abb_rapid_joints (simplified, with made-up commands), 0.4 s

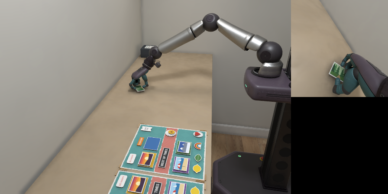R joints 28 71 41 62 -17 29 -42, 739 -14 788, 0 0 -100, 83 56 0, 26, tips 16 19 107, 17 75 108, 6 45 64, -10 43 57, -22 41 51. Torso joints 635. Base. Camera 368 1349 1439, 21 -87 -45, -97 -23 -2
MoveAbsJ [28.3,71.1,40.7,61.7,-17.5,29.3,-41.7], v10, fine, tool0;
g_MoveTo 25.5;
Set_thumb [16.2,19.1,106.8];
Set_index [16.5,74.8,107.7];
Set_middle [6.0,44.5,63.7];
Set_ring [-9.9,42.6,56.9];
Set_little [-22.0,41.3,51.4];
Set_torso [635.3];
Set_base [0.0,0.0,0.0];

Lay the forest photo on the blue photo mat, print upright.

MoveAbsJ [21.6,62.3,33.8,72.0,-16.4,21.1,-28.7], v150, fine, tool0;
g_MoveTo 10.2;
Set_thumb [16.4,25.4,105.4];
Set_index [17.5,68.1,105.7];
Set_middle [6.0,44.3,63.9];
Set_ring [-9.9,42.9,56.4];
Set_little [-21.8,41.2,50.9];
